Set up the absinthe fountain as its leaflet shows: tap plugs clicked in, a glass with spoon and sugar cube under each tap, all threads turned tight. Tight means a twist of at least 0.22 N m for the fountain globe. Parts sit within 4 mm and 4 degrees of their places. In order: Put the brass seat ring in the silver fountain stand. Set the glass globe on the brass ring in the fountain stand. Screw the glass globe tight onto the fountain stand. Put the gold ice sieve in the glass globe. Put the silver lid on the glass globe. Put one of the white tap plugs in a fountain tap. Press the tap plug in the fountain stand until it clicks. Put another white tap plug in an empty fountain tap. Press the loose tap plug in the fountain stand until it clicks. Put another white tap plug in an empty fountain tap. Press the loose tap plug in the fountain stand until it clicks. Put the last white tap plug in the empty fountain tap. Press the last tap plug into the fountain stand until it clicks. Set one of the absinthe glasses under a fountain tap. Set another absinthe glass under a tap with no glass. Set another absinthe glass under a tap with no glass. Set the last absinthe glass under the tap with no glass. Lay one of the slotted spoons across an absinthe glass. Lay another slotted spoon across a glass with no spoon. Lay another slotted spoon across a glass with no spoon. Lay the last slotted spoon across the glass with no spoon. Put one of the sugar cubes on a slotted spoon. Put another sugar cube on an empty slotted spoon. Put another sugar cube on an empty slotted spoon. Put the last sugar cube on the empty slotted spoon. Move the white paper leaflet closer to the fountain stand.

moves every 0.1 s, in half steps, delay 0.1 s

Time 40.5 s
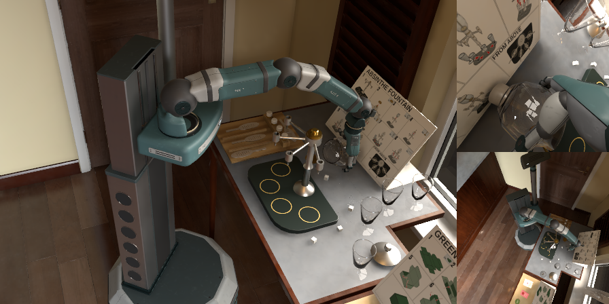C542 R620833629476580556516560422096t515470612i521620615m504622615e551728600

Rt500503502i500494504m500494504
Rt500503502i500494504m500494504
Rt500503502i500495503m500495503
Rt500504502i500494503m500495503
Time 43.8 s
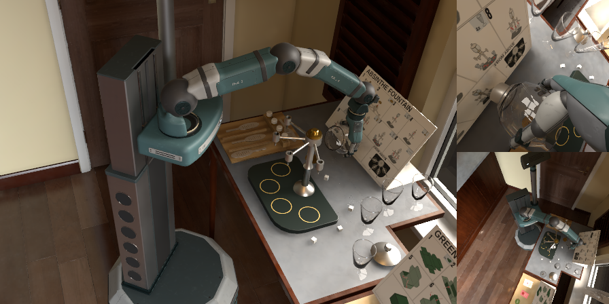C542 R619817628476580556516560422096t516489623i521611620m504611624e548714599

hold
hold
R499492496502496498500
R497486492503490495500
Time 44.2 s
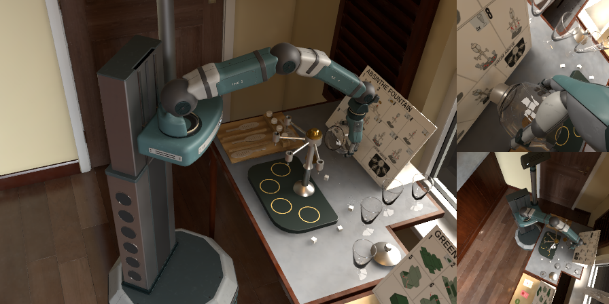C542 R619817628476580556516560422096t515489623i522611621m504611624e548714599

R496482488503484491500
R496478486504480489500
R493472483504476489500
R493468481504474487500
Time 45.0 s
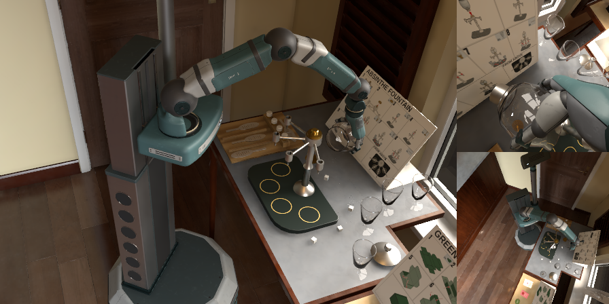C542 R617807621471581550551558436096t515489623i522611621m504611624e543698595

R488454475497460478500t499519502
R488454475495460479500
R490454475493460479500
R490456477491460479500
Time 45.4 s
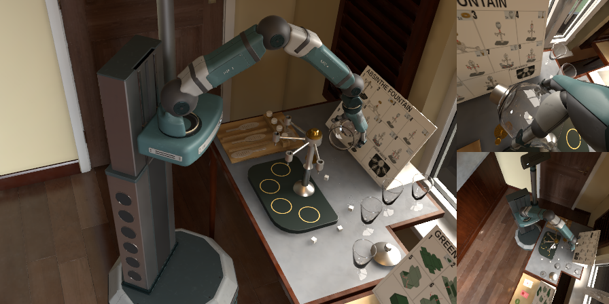C542 R614798615470587539576546455096t514489623i522611621m504611624e536686591

R488456477491460479500
R487456478489462479500
R487456478487462480500
R487456480485462478500t500518502i497482504
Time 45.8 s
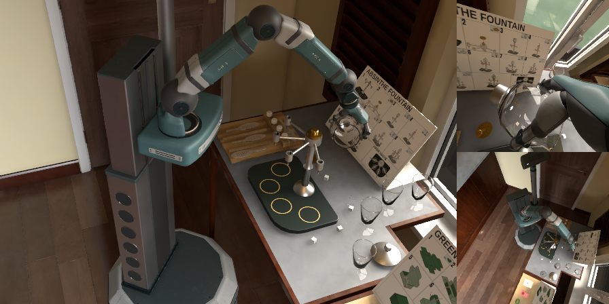C542 R612789610475594524593530479096t514489623i522611621m504611624e529677588

R487456480485462478500
R487458480483464478500
R487458478481464479500
R487458478479466479500
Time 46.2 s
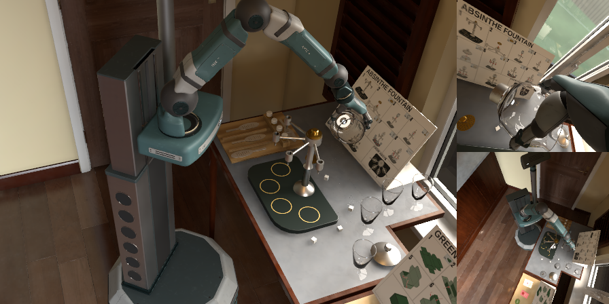C542 R610780604488599506599512504096t516489623i521610621m504610624e520669585

R487458480479466479500
R485460480477468479500
R485460478477468479500
R485460478474470478500t497518502
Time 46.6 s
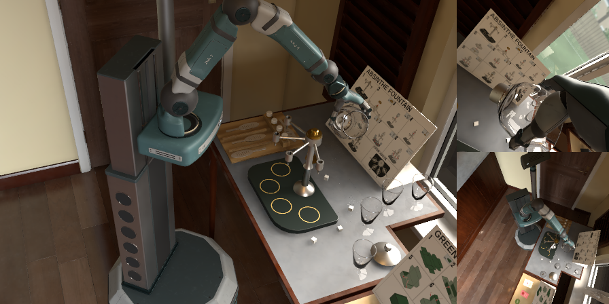C542 R608771598505599489596498529096t516488623i521610621m504610624e511663583

R487462478472470478500
R487462478470472478500
R487462478470474478500
R484462476468474478500
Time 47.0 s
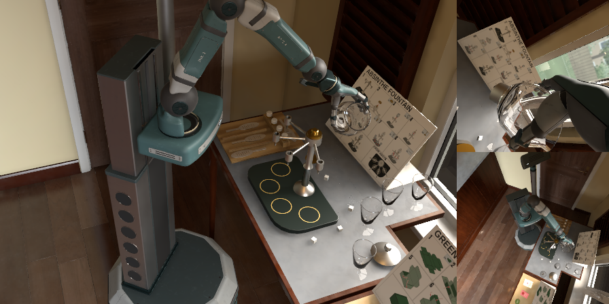C542 R606763593527592472585491552096t516488623i521610621m504610624e502659581

R484464476468476478500
R486466476466478479500t496518502i499483505
R488466475467478481500
R486466476467480481500
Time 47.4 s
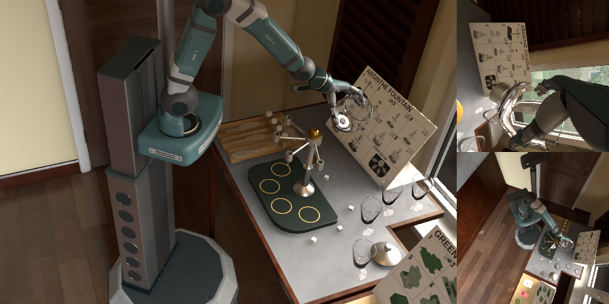C542 R604755587548577459572492569096t516488623i521610621m504610624e494656580

R488468477469484480500
R491472479471486482500
R493478481476490485500
R491480483478492489500t495517502
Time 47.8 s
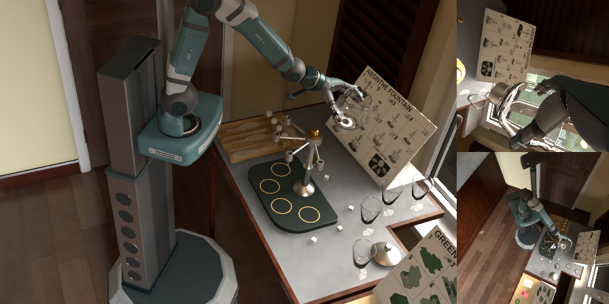C542 R602747582565558450561500579096t516488623i522610621m505610624e488654579

R494482487482494491500
R494486489487496492500
R497492492491498495500
hold
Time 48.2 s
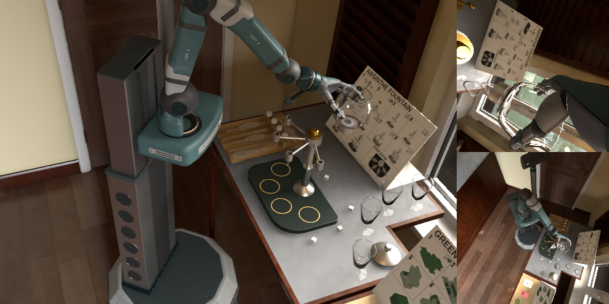C542 R601743579571545447557506582096t516488623i522610621m505610624e485654578

hold
hold
B496500500
B483500500
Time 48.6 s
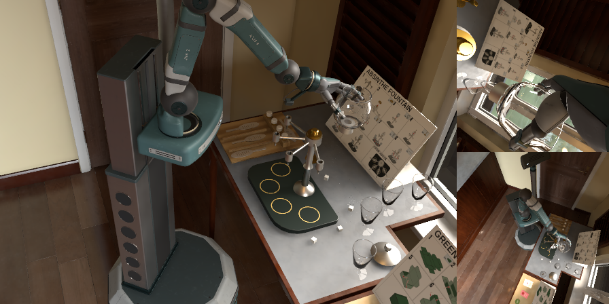C542 R601743579572544446557507582096t516488623i522610621m505610624e485654578

B467500500
R490494503500500498500 B456500500
B453500500
B459500500
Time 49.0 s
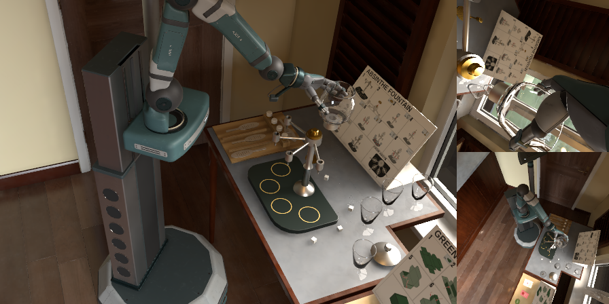C542 R587743584572544446557507582096t516488623i522610621m505610624e473654583

B472500500
hold
hold
hold
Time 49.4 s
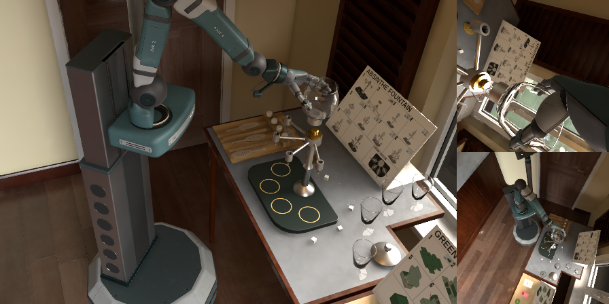C542 R578743588572544446557507582096t516488623i522610621m505610624e462654587

hold
hold
hold
hold
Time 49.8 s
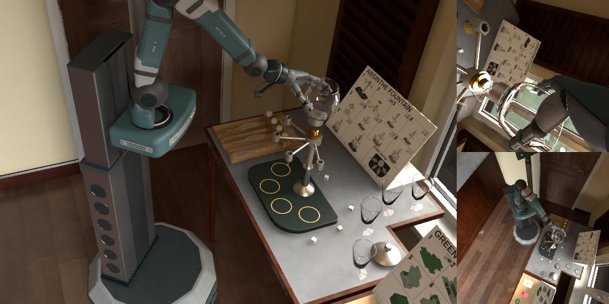C542 R578743588572544446557507582096t516488623i522610621m505610624e462654587

Rt494517502i498482504m501483502
hold
hold
R500500500
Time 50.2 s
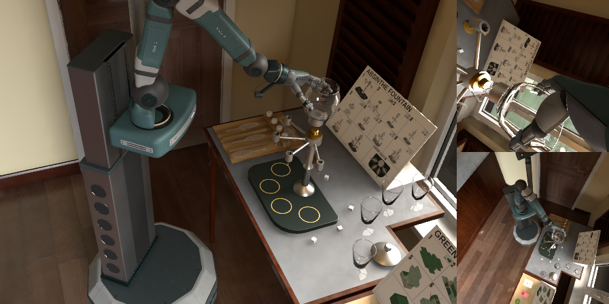C542 R578743588572544446557507582096t515487622i522609621m505609624e462654587

R498504500500500498500
R498510500499500496500
R498514502497498496500
R498518502497498494500
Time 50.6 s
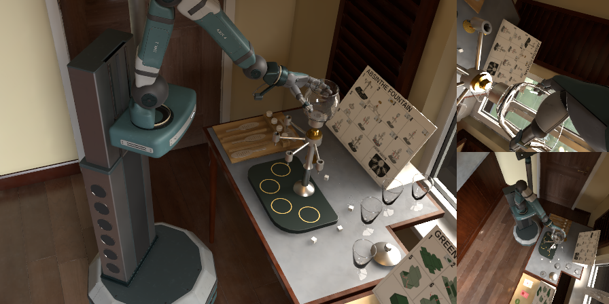C542 R578745588573543446557506582096t515487622i522609621m505609624e463654587

R498520500
R498518500499500496500t496517502
R498514500
R500510500498500498500
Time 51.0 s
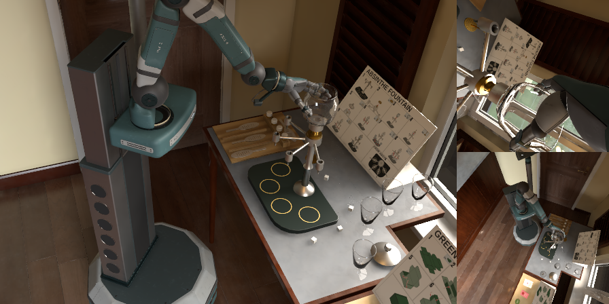C542 R578750588575540446556505582096t515487622i522609621m505609624e468655587

R500504500
R500500500500500500500
hold
Rt497517502m500483502
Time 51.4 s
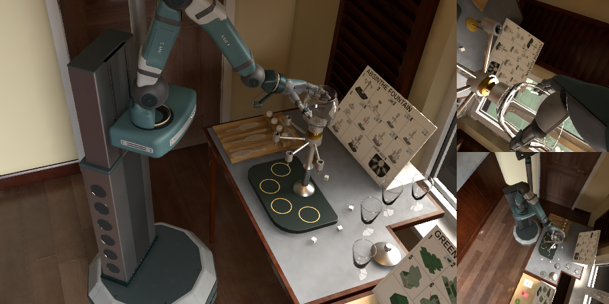C542 R578751588575539446556506583096t515487622i522609621m505609624e470656588

hold
hold
R498500502
R500502502
R500504500
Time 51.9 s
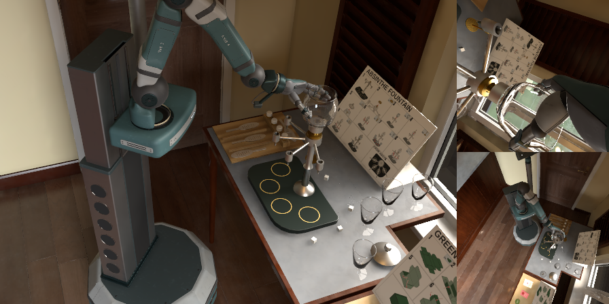C542 R578751588575539447556506583096t516487622i522609621m505609625e470656588

R500504500
R498504500
R498504500
R500504500
